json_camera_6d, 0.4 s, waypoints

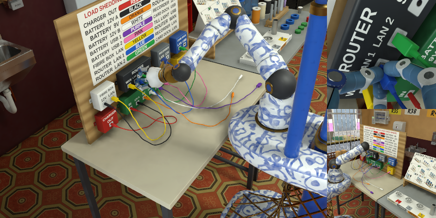R -107 -126 1500, -70 6 71, 39 87 31, 6, tips 0 -6 142, 13 5 145, -12 5 144. Base. Camera 975, -8 -80 -60
{"arm": {"position": [-0.107, -0.126, 1.500], "rotation": [0.597, -0.490, 0.635, 0.388, 0.869, 0.307], "gripper": 0.006, "thumb": [0.000, -0.006, 0.142], "index": [0.013, 0.005, 0.145], "middle": [-0.012, 0.005, 0.144]}, "base": [0.000, 0.000, 0.000]}

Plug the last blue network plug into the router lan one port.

{"arm": {"position": [-0.115, -0.128, 1.506], "rotation": [0.598, -0.489, 0.635, 0.385, 0.870, 0.308], "gripper": 0.020, "thumb": [0.000, 0.009, 0.131], "index": [-0.020, -0.010, 0.119], "middle": [0.019, -0.010, 0.119]}, "base": [0.000, 0.000, 0.000]}
